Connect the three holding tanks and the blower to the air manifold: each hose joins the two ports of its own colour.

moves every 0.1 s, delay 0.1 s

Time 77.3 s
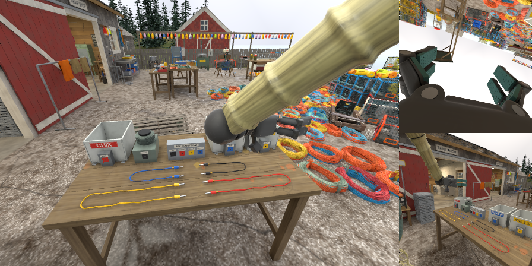C529 R567550362591507540460501592112e575466273 E510529

hold
B500500503
B500500510
B500500520
R498500501 B500500530
B500500539
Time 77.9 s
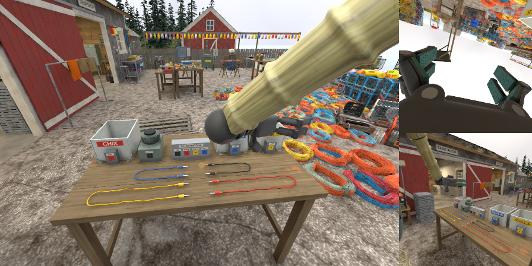C529 R567550362591507540460501591112e576466272 E510529

B500500547
R499500500 B500500555
B500500563
R498500500 B500500569
B500500573
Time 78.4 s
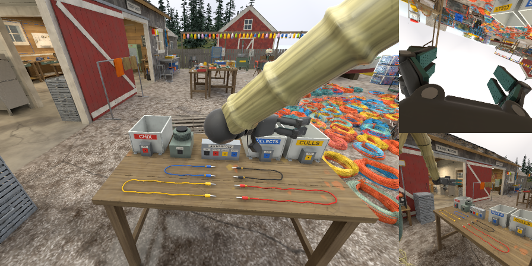C529 R566550362591507540460501592112e575466273 E510529

R499499500 B500500577
B500500579
B500500581
R499500500 B500500580
B500500579
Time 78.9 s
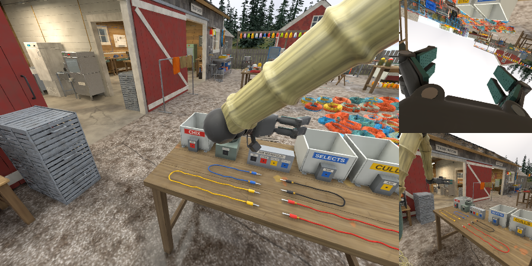C529 R566550362591507540460501592112e577466271 E510529

B500500576
B500500572
B500500568
B500500562
B500500554
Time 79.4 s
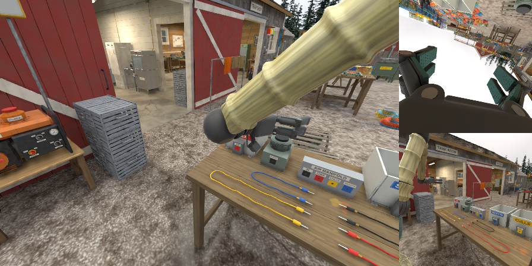C529 R566550362591507540460501592112e575466273 E510529

R501500499 B500500546
B500500537
B500500528
R501500499 B500500518
B500500508
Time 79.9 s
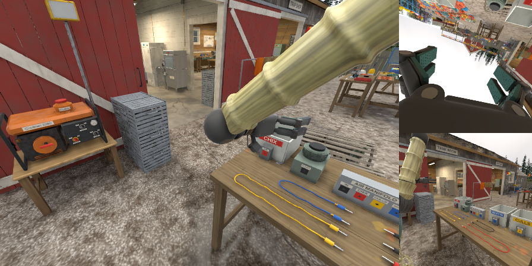C529 R566550362591507540460501592112e575466273 E510529

R502499499 B505500502
B515500500
B527500499
B539500499
B549500499
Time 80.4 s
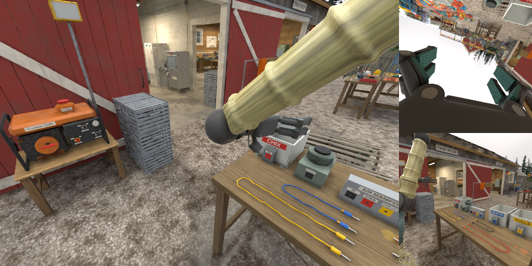C529 R567550362591507540460501591112e576466273 E510529

B556500500
B561500500
B564500500
B564500500
B561500500
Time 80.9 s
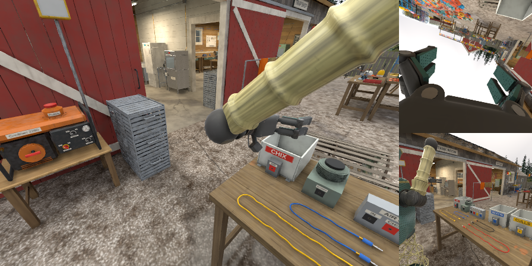C529 R567550362591507540460501591112e575466273 E510529

B555500499
B547500499
R499499498 B537500500
B525500500
B512500500
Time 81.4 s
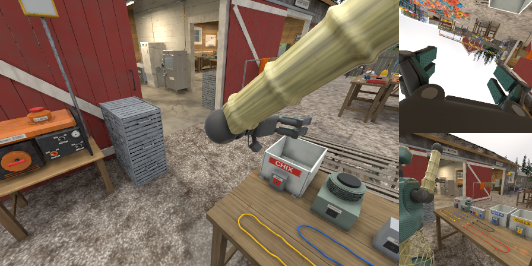C529 R567550362591507540460501592112e575466272 E510529

B503500497
B500500488
B500500476
B500500465
R502500500 B499500455
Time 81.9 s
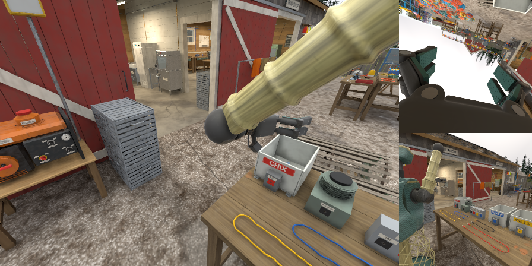C529 R567550362591507540460501592112e575466273 E510529

R501499498 B499500446
B500500438
R500500499 B500500431
B500500426
R501499499 B500500424
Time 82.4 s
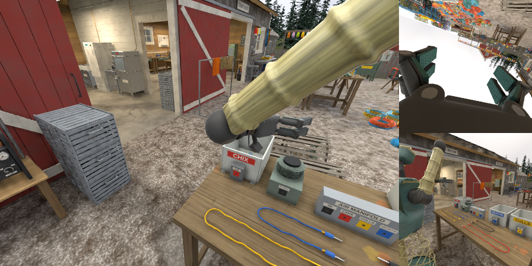C529 R567550361591507540460501592112e574466275 E510529

B500500422
B500500421
B500500423
B500500428
B500500433
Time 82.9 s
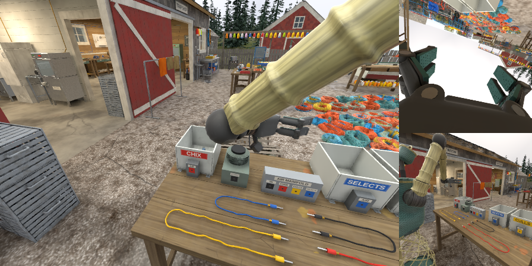C529 R567550362591507540460501592112e574466275 E510529

B500500439
R498500500 B500500448
B500500457
B500500467
B500500478
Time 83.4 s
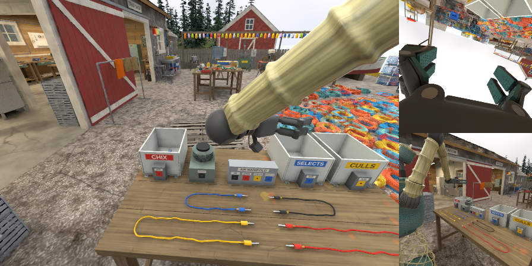C529 R567550361591507540460501591112e575466274 E510529

R498500501 B500500489
hold
R498500501
hold
hold
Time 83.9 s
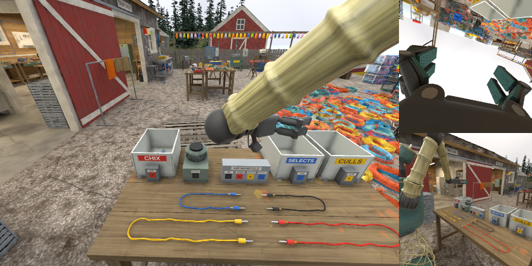C529 R567550362591507540460501592112e575466273 E510529

hold
E488507
E463520
E436535
E423542
E432537
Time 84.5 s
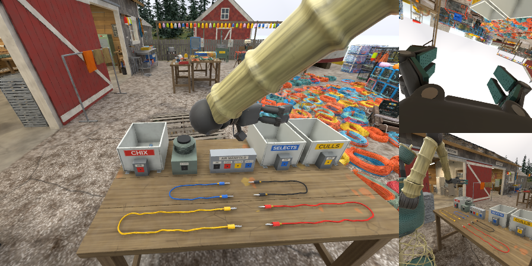C533 R550549369586507551449501586112e569465282 E503533

hold
hold
hold
hold
hold
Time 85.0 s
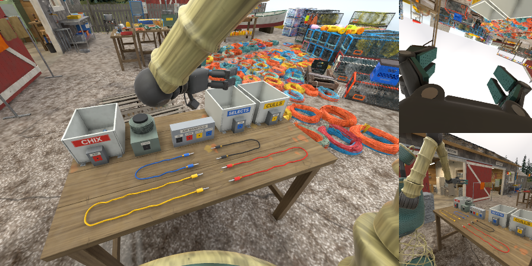C540 R515546377571507570430501571112e554462298 E489540

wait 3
R499500501500499500500
R498500503499498500500
R497501505498496499500
R496502508497494499500
R495502511497493499500
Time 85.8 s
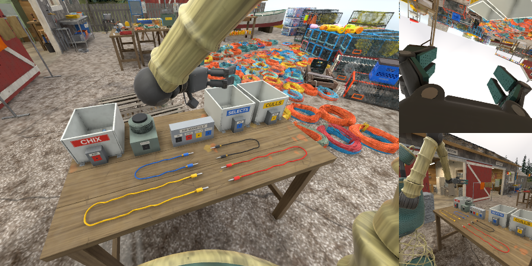C541 R514546379568508573427503568112e556462298 E489540

R493502513496491499500
R490502514495489498500
R488502515495487497500
R486502516495484496500
R484502517495482495500
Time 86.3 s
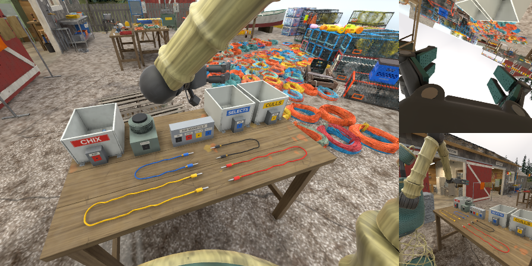C541 R509547386555511583417510554112e560463300 E489540

R482501517494481494500
R479501516494480493500
R476501513495478491500
R473501511496475489500e525506504
R471500508497474488500e528507504
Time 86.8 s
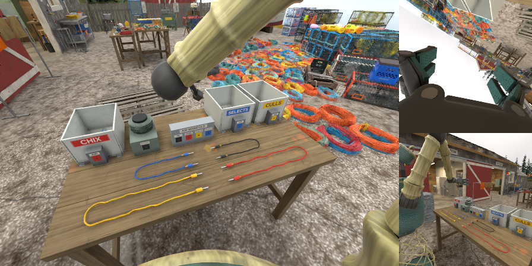C541 R497548395521515597405528516112e573465302 E489540

R471499505498473486500e529508504
R469499500500471484500e531509504
R468499495502470483500e532510504
R469500489504469482500e532511503
R471501484505469480500e534512503
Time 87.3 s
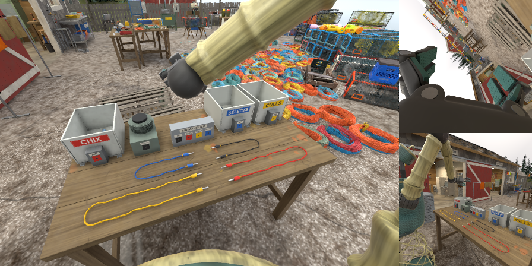C541 R483547397481516597418552475112e584469303 E489540

R473502479508468479500e535514504
R476504474510467478500e535515504
R480508469512467477500e535516503
R485510466515467476500e535518503
R490513463517467476500e535520503
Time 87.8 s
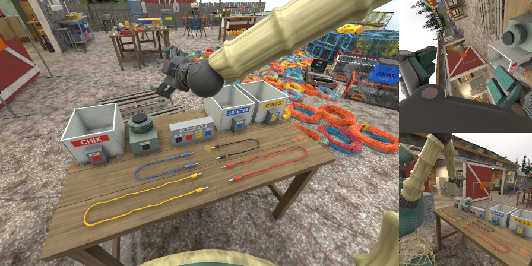C541 R468550383434521572476585453112e603477305 E489540

R496516461519467476500e536521502
R503520461520467476500
R509523462522468476500
R515526463523469477500
R520529466523469477500
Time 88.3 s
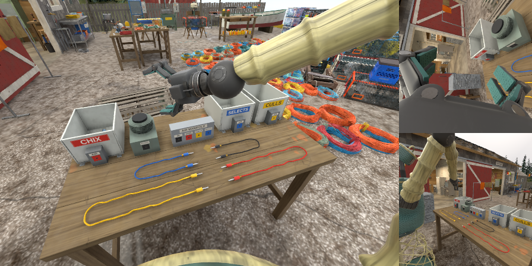C541 R468559365415534540532594488112e617484304 E489540

R525531470524469477500
R530532475524470477500
R533533479524472477500
R536533484524473477500e524521498
R539532489524473477500e525524499
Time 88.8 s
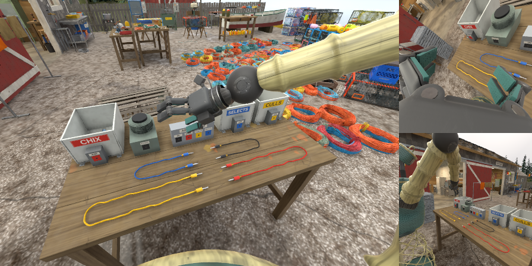C541 R482576350420558515556564552112e632496304 E489540

R542531496523475478500e523523498
R543529500522477478500e520521497
R542526503521478478500e518520496
R542523506519479478500e517518496
R541520509518481479500e515517496
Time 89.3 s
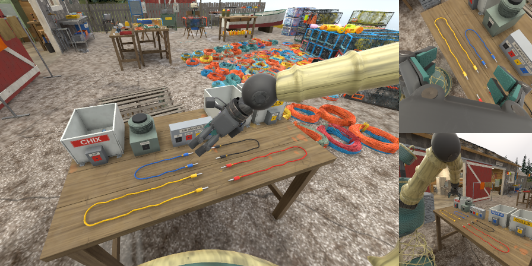C541 R505592348443581514538511592112e645509302 E489540

R540517512517483479500e514516496
R539514513516485480500e512516496
R536510513515487481500e512514496
R534508513513488482500e510513496
R532506513512490482500e508512497
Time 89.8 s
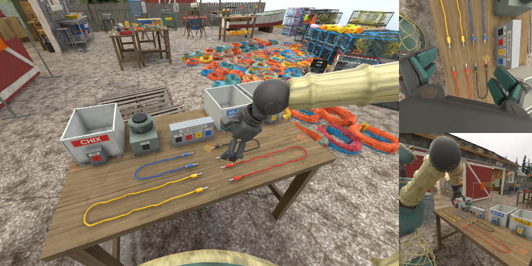C541 R526601354468591527505473596112e654520300 E489540

R529504513511491484500e508511497
R526502511509493486500e507509497
R523501509508494487500e506509497
R520500508507495488500e505508498
R517499507506496490500e504506498
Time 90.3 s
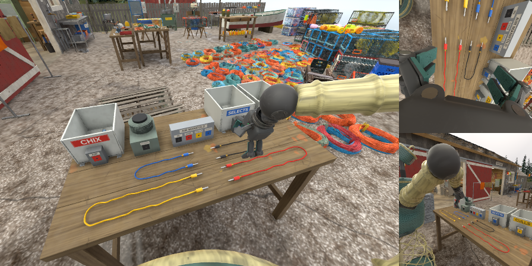C541 R542603361487590541480457588112e659527297 E489540

R514499506505497492500e503504498
R510499504503498493500e502503500
R507499503502499495500
R504499502
R501499501501500499500
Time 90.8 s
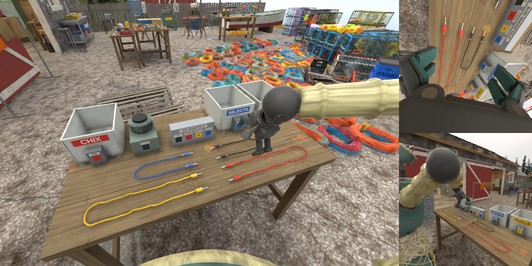C541 R549603364498588547469454584112e661530297 E489540

hold
hold
R497506504500500500460
R496513510499500500460
R493524520496500500460
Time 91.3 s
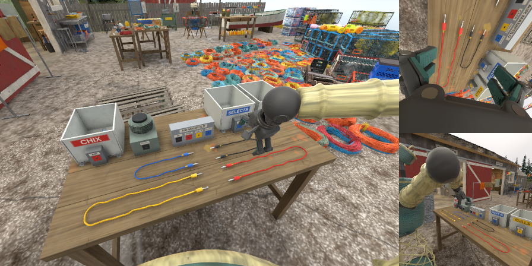C540 R549604365498588548469454583112e661529297 E489540

R490532528492500500460e477491532
R487538532486500499464e469491542
R487540533481500499500
R487540534478500500500
R487539534479500500500e462506547
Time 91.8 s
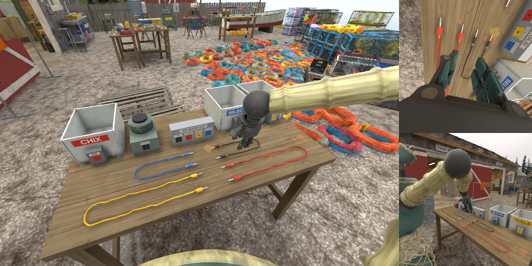C541 R544622379500596529469472591040e646524316 E489540

R487539532482500500500e465514545
R489538529487500500500e469517539
R491533523493500500500e477515528
R494526516
R497517508
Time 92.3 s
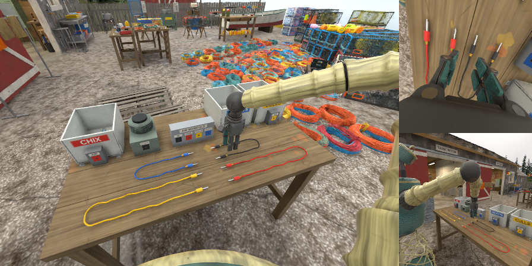C541 R538642395500600500469501595040e628530338 E489540

R498511503
R499506501
hold
hold
hold
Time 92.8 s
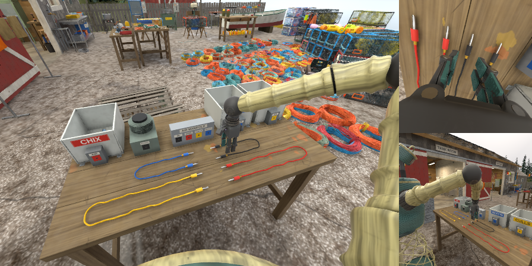C541 R537648398500600500469500595040e625532341 E489540

hold
hold
R500509501500499500494
R500520501
R500529501500499500500e496515510
R500531501
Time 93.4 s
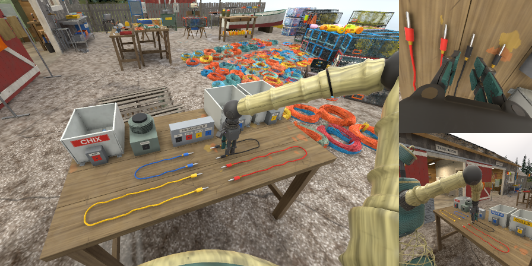C541 R537654399500600500468500595034e624534343 E489540

R500526501
R499515500
R499506499
R500502499500499500466
hold
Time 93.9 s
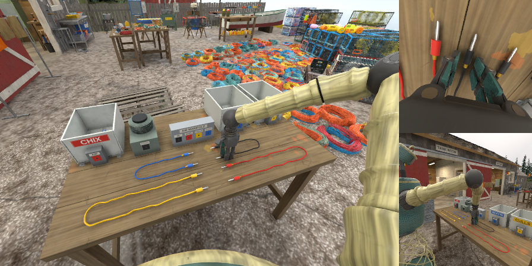C541 R537664399500600500467500594034e622539347 E489540

hold
hold
hold
hold
hold
hold
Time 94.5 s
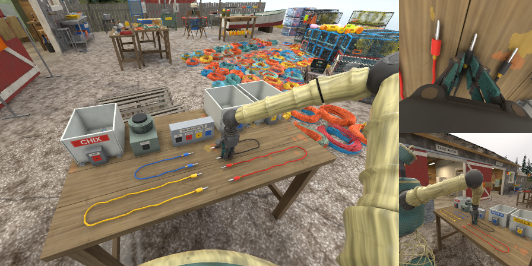C541 R537664399500600500466500594015e622539346 E489540

R499499500
R499491500
R499481500e506493493
R497465499501500501500e509487488
R495452499503501501500e510479484
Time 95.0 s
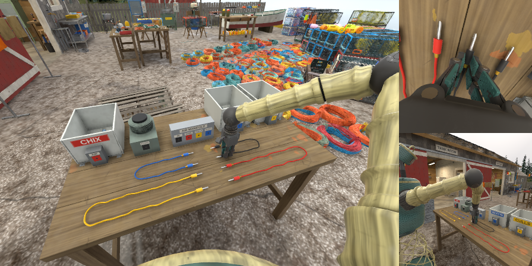C541 R537658399500600500467500594014e624536343 E489540

R491448500511506502500e510472479
R487452499519511503500e510470476
R484458499522516506500e508474478
R481464499519520508500e504479485
R477471498513523511500e497485493
